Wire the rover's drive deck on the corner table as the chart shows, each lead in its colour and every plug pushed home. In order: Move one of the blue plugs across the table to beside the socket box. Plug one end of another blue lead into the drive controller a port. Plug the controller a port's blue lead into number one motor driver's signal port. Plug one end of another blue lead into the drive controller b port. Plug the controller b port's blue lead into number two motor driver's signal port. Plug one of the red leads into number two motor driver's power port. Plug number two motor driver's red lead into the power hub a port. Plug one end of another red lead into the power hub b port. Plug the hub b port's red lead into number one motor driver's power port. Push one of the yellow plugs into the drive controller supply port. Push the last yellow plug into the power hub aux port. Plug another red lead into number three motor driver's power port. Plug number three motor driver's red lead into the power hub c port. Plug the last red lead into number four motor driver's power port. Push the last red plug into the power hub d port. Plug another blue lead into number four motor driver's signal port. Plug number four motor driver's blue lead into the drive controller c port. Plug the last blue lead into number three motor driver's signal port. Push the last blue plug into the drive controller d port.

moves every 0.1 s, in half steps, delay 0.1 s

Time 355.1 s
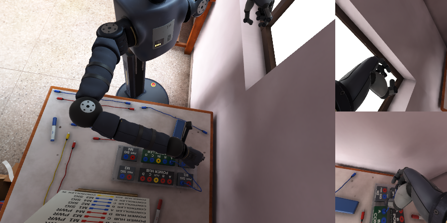C567 R562705282507598517593500463015t517526606i518568608m506543574r490540566l479539559e462635298 L603615386531587461446550568012t517472606i517434608m506457574r490460566l479461560e604598497

R540526574471456506500e552490499
R537544564472456504500e552500499
R533558555471456502500
R532568551471456500500
R532572551470456496500
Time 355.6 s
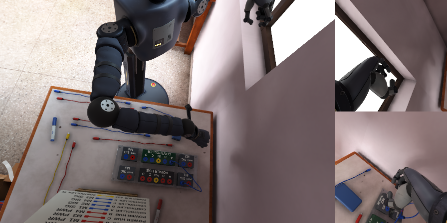C567 R571714298500600493600500499015t517526606i518568608m506543574r490540566l479539559e473635298 L604615386531587461446550568012t517472606i517434608m506457574r490460566l479461560e604598497

R537566556469458494500
R544556564469458492500
R553546576468462489500
R561542582464464483500
R566550568461470480500
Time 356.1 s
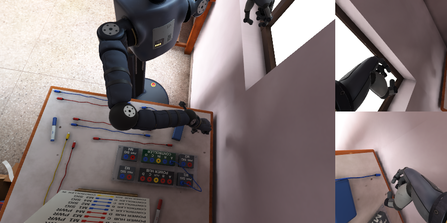C567 R584731315515592464592501540015t517526606i518568608m506543574r490540566l479539559e490651300 L604615386531587461446550568012t517472606i517434608m506457574r490460566l479461560e604598497

R567562543460476476500
R555572509464484477500
R536572481472488481500
R521558471482492487500e500564521
R511542474487496491500
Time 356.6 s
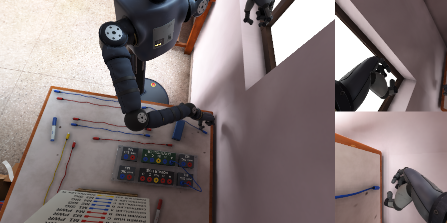C567 R598746321536575444583500555015t517526606i518568608m506543574r490540566l479539559e495673305 L604615386531587461446550568012t517472606i517434608m506457574r490460566l479461560e604598497

R506522484493498496500
hold
R499500498
hold
hold
hold
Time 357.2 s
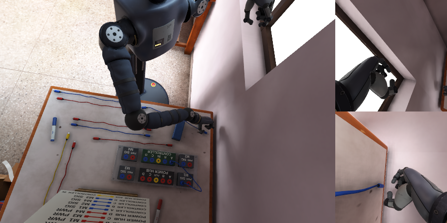C567 R600751318540570441582500557015t517526606i518568608m506543574r490540566l479539559e495678308 L604615386531587461446550568012t517472606i517434608m506457574r490460566l479461560e604598497

R501516498499498498500
R503532495
R501540498499498498500
R501534498
R500526500
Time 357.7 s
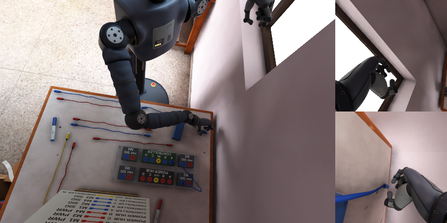C567 R601758317542569441581500558015t517526606i518568608m506543574r490540566l479539559e495684310 L604615386531587461446550568012t517472606i517434608m506457574r490460566l479461560e604598497

R500518500
R501514502
R500512500
hold
hold
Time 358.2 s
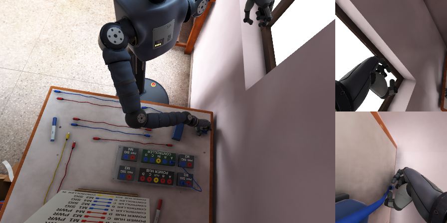C567 R601762317542569441581499558015t517526606i518568608m506543574r490540566l479539559e495687312 L603615386531587461446550568012t517472606i517434608m506457574r490460566l479461560e604598497

Rt500504501i500496500
R499504498i500495500
hold
Rt501503500i501495500
Ri501495500
Rt501502500i501495500
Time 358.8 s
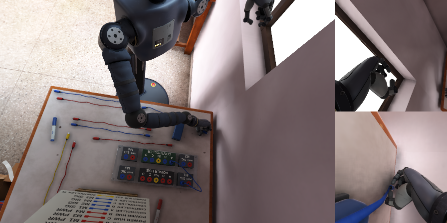C567 R601762317542569441581499558009t516530607i518564608m506543574r490540566l479539559e495687312 L603615386531587461446550568012t517472606i517434608m506457574r490460566l479461560e604598497

Rt501502500i501495500
Rt500503500i500495500
Rt500503500i500495500
R498506499t500501499i500497499
Rt502508496i502491495m500500498r500501498l500500498
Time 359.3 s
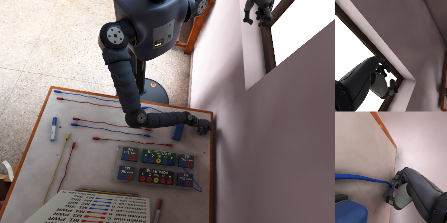C567 R601761317543569441581499558004t517533607i518559608m506543574r490540566l479539559e495687312 L603615386531587461446550568012t517472606i517434608m506457574r490460566l479461560e604598497

Rt502515491i503485490m500500497r500500497l501500497
Rt502516491i503484489m500500497
Rt501517491i503482489m500500497r500500497l501501497
R496506499t502516492m500500497r500500497
R496496499m500500497l500500498
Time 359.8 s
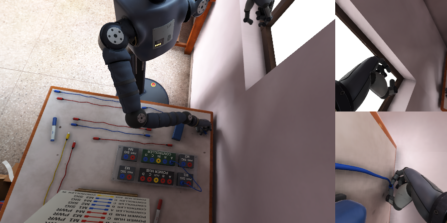C567 R601761317543569441581499558002t518535605i520559608m506543571r490540563l479539556e495687312 L603615386531587461446550568012t517472606i517434608m506457574r490460566l479461560e604598497

R496482499501500502500t502516491m500500497r500500497l500500498
R490462501503502503500i503483488m500500497l500500498
R478450502507508504500t501512494i502487492m500500497r500501497l500501498
R451440502515518508500t500508496i501490494m500500497r500501497l500501498
R421432500523528514500t500507496i501491494m500500497e456424457
